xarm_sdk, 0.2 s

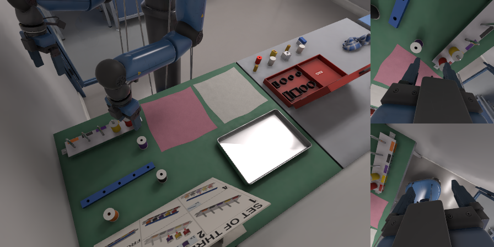R 344 -229 1022, 25 0 -97, 0 -100 0, 94. L 394 124 949, 0 -2 -100, -13 -99 2, 60. Base. Camera 661 440 1530, -49 -19 -85, -40 92 2
right.set_servo_cartesian([344.0, -228.7, 1021.9, 179.9, -14.2, 0.0])
right.set_gripper_position(850)
left.set_servo_cartesian([394.4, 123.9, 949.1, 179.1, -0.1, -7.2])
left.set_gripper_position(542)
base.move(0.0, 0.0, 0.0)

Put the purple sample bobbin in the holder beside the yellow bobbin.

right.set_servo_cartesian([344.1, -228.3, 1022.0, 179.8, -14.2, 0.0])
left.set_servo_cartesian([410.9, 160.9, 931.8, 179.3, -0.2, -7.3])
base.move(0.1, 0.1, 0.0)
